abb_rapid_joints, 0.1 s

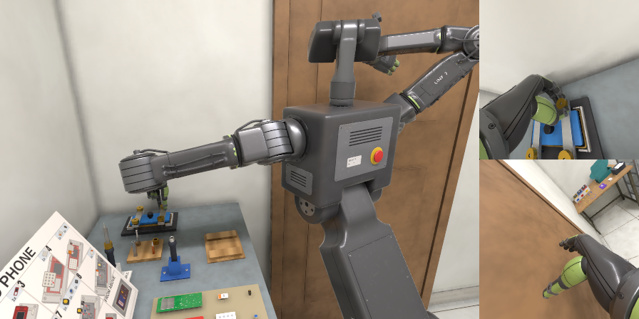R joints 34 144 30 141 -81 115 15, 216 -382 586, 82 -55 -14, -57 -80 -20, 96, tips 15 -12 123, 21 106 124, 4 106 125, -13 107 122, -28 104 102. L joints 61 73 -80 96 59 -40 32, 508 406 57, 0 1 -100, -100 5 0, 17, tips 20 -31 124, 24 -65 126, 6 -62 124, -10 -43 56, -22 -42 50. Torso joints 434. Base. Camera -529 609 578, 84 -45 -32, -48 -88 -2
T_ROB_R: MoveAbsJ [33.6,143.9,30.5,140.9,-81.1,115.2,15.4], vmax, fine, tool0;
T_ROB_R: g_MoveTo 96.0;
T_ROB_R: Set_thumb [14.9,-12.0,123.1];
T_ROB_R: Set_index [21.1,105.7,124.2];
T_ROB_R: Set_middle [3.9,106.3,125.3];
T_ROB_R: Set_ring [-12.5,106.7,121.6];
T_ROB_R: Set_little [-28.1,104.4,102.2];
T_ROB_L: MoveAbsJ [61.1,72.8,-80.0,95.6,59.3,-40.2,32.3], vmax, fine, tool0;
T_ROB_L: g_MoveTo 16.9;
T_ROB_L: Set_thumb [20.4,-31.4,123.8];
T_ROB_L: Set_index [23.8,-64.7,125.8];
T_ROB_L: Set_middle [5.6,-61.9,124.2];
T_ROB_L: Set_ring [-10.0,-43.5,55.6];
T_ROB_L: Set_little [-22.0,-42.0,50.5];
Set_torso [433.8];
Set_base [0.0,0.0,0.0];

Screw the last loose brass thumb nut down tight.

T_ROB_L: MoveAbsJ [60.7,71.9,-79.6,98.2,49.8,-46.0,48.7], vmax, fine, tool0;
T_ROB_L: g_MoveTo 19.1;
T_ROB_L: Set_thumb [20.3,-29.3,123.8];
T_ROB_L: Set_index [23.3,-66.7,125.9];
T_ROB_L: Set_middle [5.6,-64.0,124.2];
T_ROB_L: Set_ring [-10.1,-43.7,55.4];
T_ROB_L: Set_little [-21.6,-42.1,50.4];
